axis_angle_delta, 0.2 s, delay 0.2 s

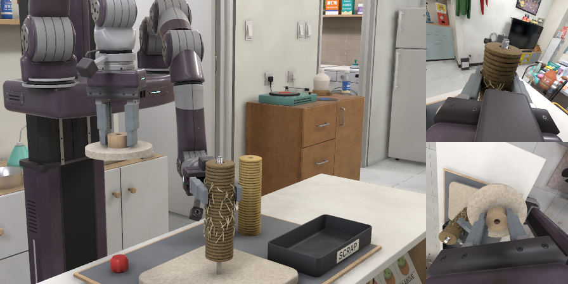R 431 -323 310, 0 0 -100, -91 -42 0, 39. L 557 -185 196, 80 -60 -1, -60 -80 0, 55. Base. Camera 1159 -997 508, -59 78 -20, 79 61 0

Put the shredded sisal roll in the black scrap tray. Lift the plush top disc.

right position: -0.1 0.1 0.1; rotation: -0.47 -0.88 0.02 0.1; gripper: 2.8
left position: 0.1 -0.1 9.9; rotation: -0.74 -0.64 0.19 0.4; gripper: 4.6
base: 0.0 0.0 0.0
